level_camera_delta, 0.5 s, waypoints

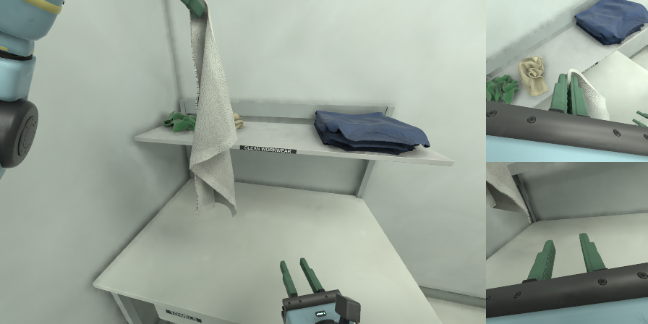R 118 393 258, -14 8 99, 99 -2 14, 38. L -85 -114 398, 50 49 71, 57 43 -70, 3. Base. Head 12 26. Camera 1441, 0 43 90, 100 0 0

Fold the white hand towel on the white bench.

R500500500500500500504 L538499501500492500497 E500500
